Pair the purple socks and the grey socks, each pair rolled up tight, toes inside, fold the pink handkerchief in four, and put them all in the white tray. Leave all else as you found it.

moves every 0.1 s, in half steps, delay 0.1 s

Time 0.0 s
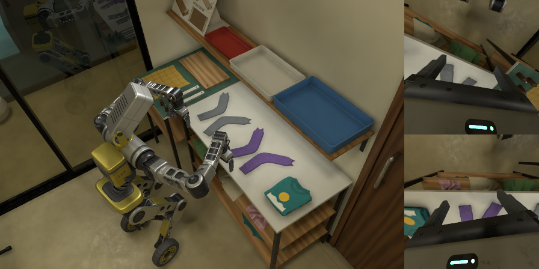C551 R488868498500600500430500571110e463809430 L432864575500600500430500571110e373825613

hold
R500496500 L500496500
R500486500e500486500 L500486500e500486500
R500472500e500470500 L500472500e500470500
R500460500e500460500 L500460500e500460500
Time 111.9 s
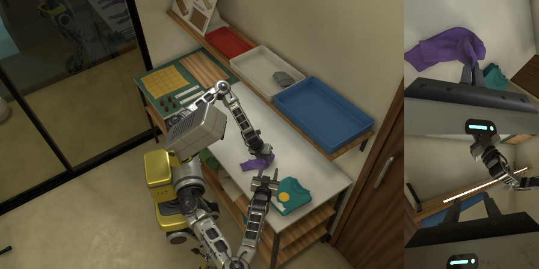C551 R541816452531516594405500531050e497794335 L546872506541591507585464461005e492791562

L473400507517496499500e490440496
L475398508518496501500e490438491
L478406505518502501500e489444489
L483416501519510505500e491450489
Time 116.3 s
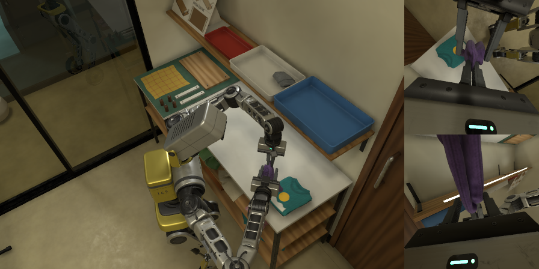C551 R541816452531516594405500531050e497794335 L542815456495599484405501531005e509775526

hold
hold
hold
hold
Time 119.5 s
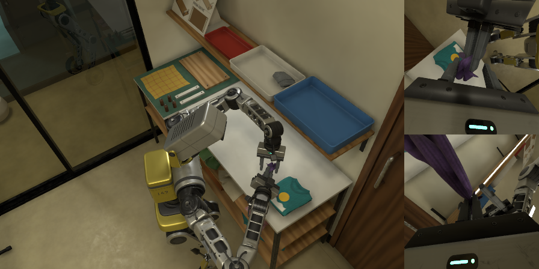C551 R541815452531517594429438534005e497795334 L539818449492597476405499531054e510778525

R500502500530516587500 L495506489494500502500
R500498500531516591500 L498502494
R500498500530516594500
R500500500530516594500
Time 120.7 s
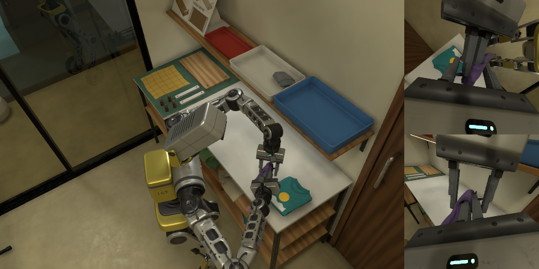C551 R541816452530517594594480474005e497794334 L539819447491596473405499531054e510779525

R500500500531516595500
R500500500531516595500
R500500500530518594500
R500500500530518594500
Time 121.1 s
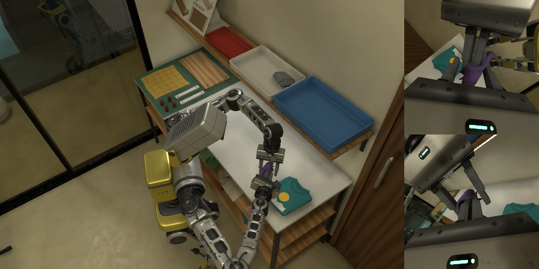C551 R541816452530516594577554466005e497795334 L539819447491596473405499531054e510779525

R500500500530516594500
R500500500530516594500
R500500500530516594500
R500500500530516594500
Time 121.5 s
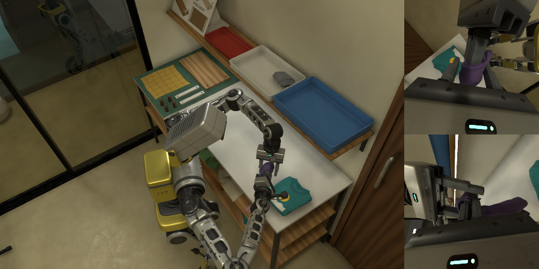C551 R541816452530516594516596478005e497795334 L539819447491596473405499531054e510779525

R500500500530516594500
R500500500530516594500
R500500500530516594500
R500500500530516594500
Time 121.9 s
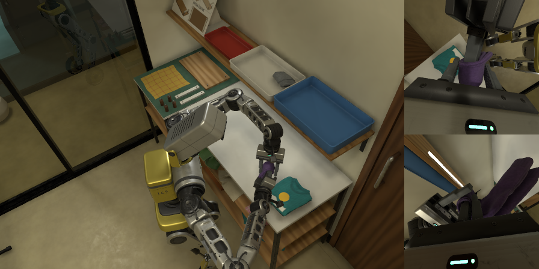C551 R541816452530516594446584503005e497794334 L539819447491596473405499531054e510779525

R500500500528516594500
R500500500528516594500
R502500499530518594500
R502502499531518595500 L499498498500500500497
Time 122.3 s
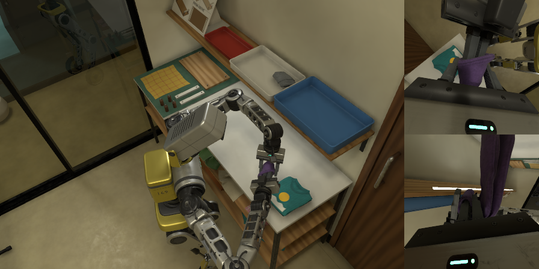C551 R541815452530517594407524526005e497794334 L539820447491596473405499530054e510779525

R500502500530516592500e500492500 L499498498500500500490
R500500500526514578500
R503502501521512567500e502510499 L498498501500502500508
R504502498520512563500e499524498 Le501498502
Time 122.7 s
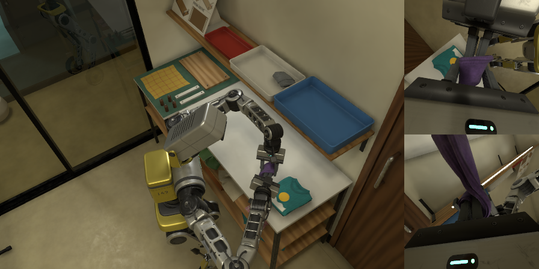C551 R540815452531516594416458535005e497794335 L539820447490596473405499530049e510779524

R502500499523512571500
R500500500526514584500
R500500500530516592500e498498501
R500500500530516594500
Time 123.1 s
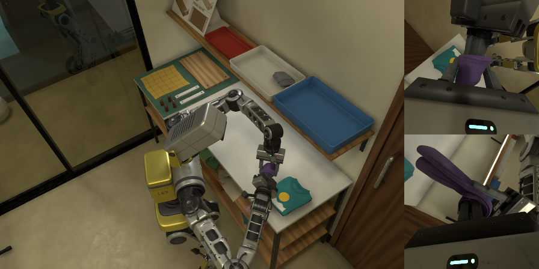C551 R541816452530517594459413529005e497796334 L539819447490596473405499531054e510779524

R500500500530516594500
R500500500530516594500
R500500500530518594500
R500500500530518594500
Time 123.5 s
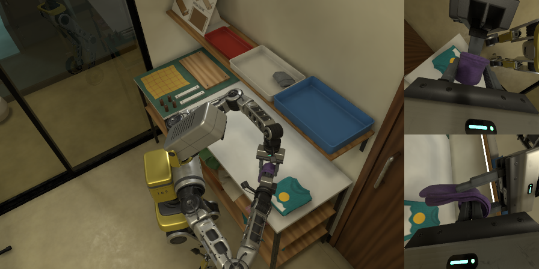C551 R541816452530517594531405507005e497795334 L539819447490596473405499531054e510779524

R500500500530516594500
R500500500530516594500
R500500500530518594500
R500500500531518595500
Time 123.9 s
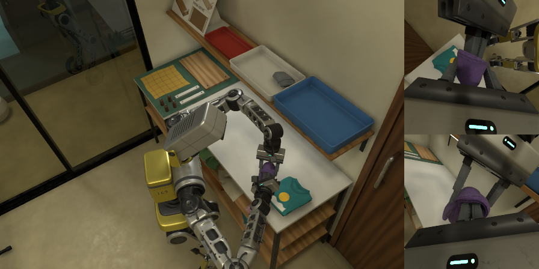C551 R541816452530517594585451482004e497795334 L539819447490596473405499531054e510779524

R500500500531516595500
R500500500530516592500
R500500500519512561500
R500500500507504523500
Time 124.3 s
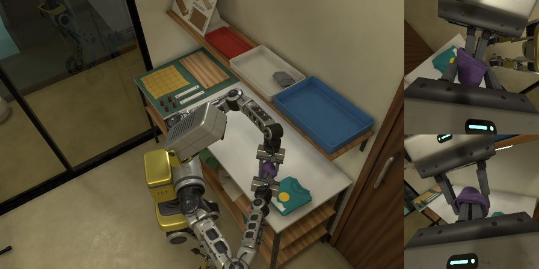C551 R541816452530517594592521467004e497794334 L539819447490596473405499531054e510779524

hold
hold
hold
hold
L500500500499498498521
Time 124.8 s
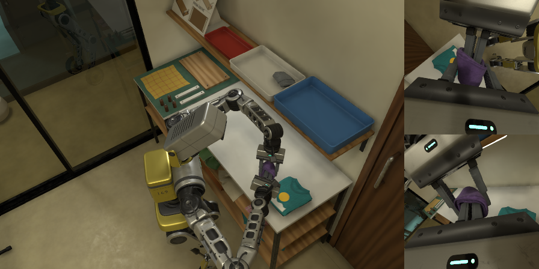C551 R541816452530516594591525467004e497795334 L539819447490596473405499531054e510779524

L503502503499498492500
L507502506498496484500
L511504511496492469500
L515506515496490458500
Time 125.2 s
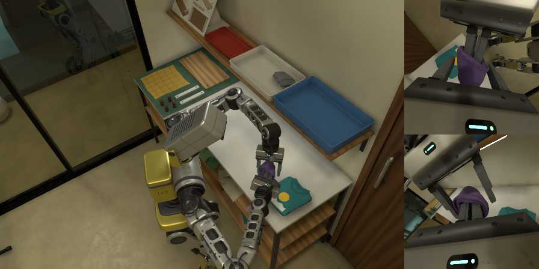C551 R541816452530516594591525467004e497795334 L540820448500596472404509528075e508778529

L516504517493490453500
L518502516493488451500
L516502517493488451500
L513502516492490456500
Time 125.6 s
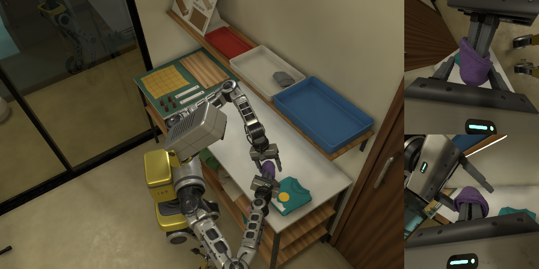C551 R541816452530516594591525467004e497795334 L544821452537588469412544519075e503775539

L509500511494494466500
L508498508497496477500
hold
L503500501499498498500
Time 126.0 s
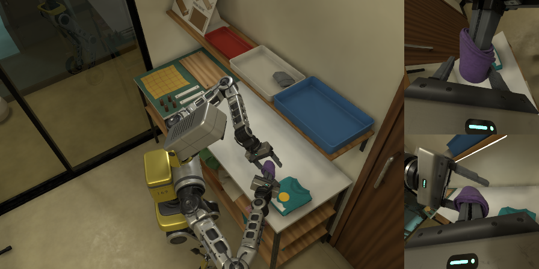C551 R541816452530516594591525467004e497795334 L545821454557575468424564513075e502775543

hold
hold
hold
L500500500500500500460
L500500500500500500460
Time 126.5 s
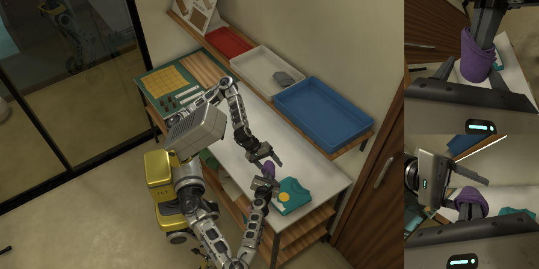C551 R541816452530516594591525467004e497795334 L546821454558575468424564512075e502775543

L500500500500500500460
L500500500500500500490
L500498500500500500490
L500498500500500500490
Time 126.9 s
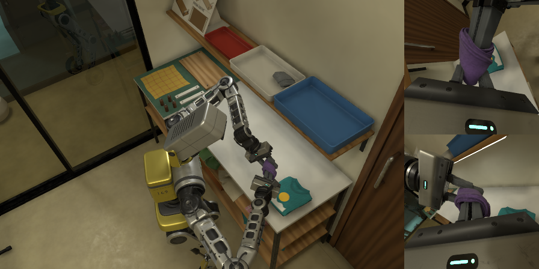C551 R541815452530516594591525466004e497795334 L545821454558575468424563513029e502775543

L501498497499500498490
L501498497499500498490
L501498497500502500491
L501498497500502500491
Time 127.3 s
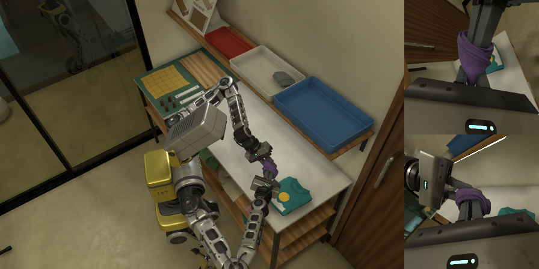C551 R541815451530516594591525466004e496795334 L545821454558575469424564513016e502775543

L501498497499500498492
L499498498499500498492
L498498496500500500493
hold
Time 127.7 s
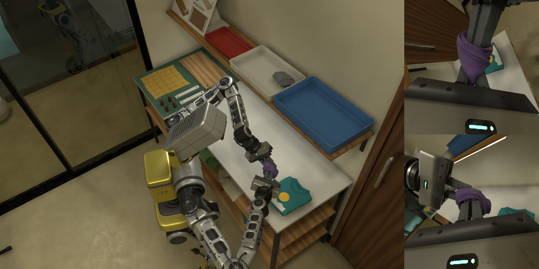C551 R541815451530516594591525466004e496795334 L545821455557576469424563513015e502775543

hold
hold
L501498497497500499500
hold
hold
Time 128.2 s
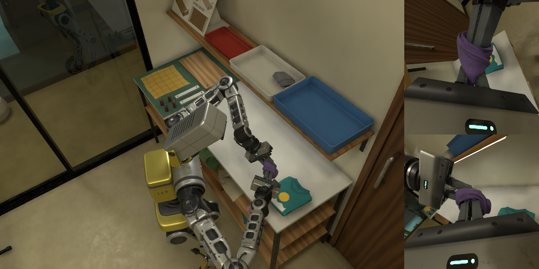C551 R541815451530516594591525466004e496795334 L545821454557576468424563513015e502775543

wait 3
R498502505501500502510
R497502503501500502508
R499500503 L499498498499500498493
L503498501499500498493
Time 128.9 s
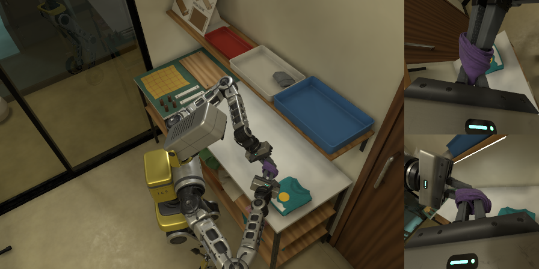C551 R541816451531516594591525466011e496795334 L545821455557575468424563513014e502775543

L505500507500500500493
L507504517
L509506527
L511506532
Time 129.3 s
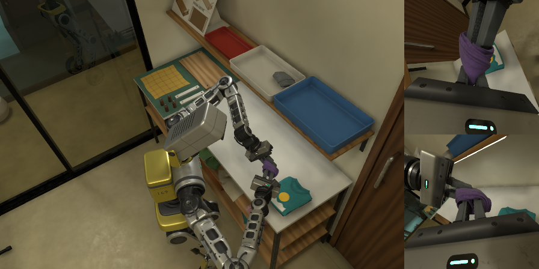C551 R541815452530516594591526466012e497795334 L546821457557575468424564513013e500776546

L512506534
L512506538
L513508547
R500500500 L509502557503498501500e469504541
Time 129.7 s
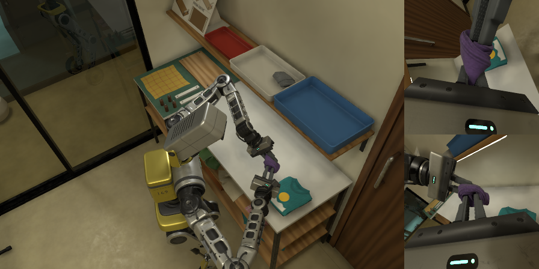C551 R541816452530516594591526466012e497795334 L549823465558575468424564512013e496779553

L497492566504496500500e460492540
L481478573507492501500
L466466579510486502500
L458458580513484501500
